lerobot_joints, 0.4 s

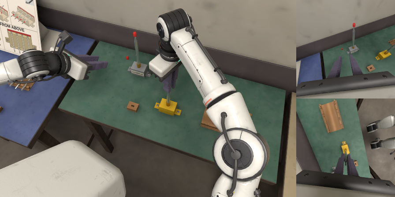R joints 119 2 -112 48 124 -95 159, 558 -45 172, 0 0 -100, -89 45 0, 12. L joints 129 56 -118 111 -97 51 -138, 586 215 173, 67 -22 -71, -31 -95 0, 32. Torso joints 204. Camera 174 -123 797, 45 18 -87, 31 -95 -4
{"right_j1.pos": 118.9, "right_j2.pos": 1.7, "right_j3.pos": -111.8, "right_j4.pos": 47.9, "right_j5.pos": 124.5, "right_j6.pos": -95.3, "right_j7.pos": 158.9, "right_grip.pos": 9, "left_j1.pos": 129.1, "left_j2.pos": 55.6, "left_j3.pos": -118.1, "left_j4.pos": 110.9, "left_j5.pos": -97.0, "left_j6.pos": 50.9, "left_j7.pos": -137.8, "left_grip.pos": 25, "t1.pos": 203.9}

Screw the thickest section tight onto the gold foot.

{"right_j1.pos": 118.9, "right_j2.pos": 1.7, "right_j3.pos": -111.8, "right_j4.pos": 47.9, "right_j5.pos": 124.5, "right_j6.pos": -95.3, "right_j7.pos": 159.0, "right_grip.pos": 20, "left_j1.pos": 129.1, "left_j2.pos": 55.7, "left_j3.pos": -118.1, "left_j4.pos": 110.9, "left_j5.pos": -97.0, "left_j6.pos": 50.9, "left_j7.pos": -137.8, "left_grip.pos": 25, "t1.pos": 203.9}
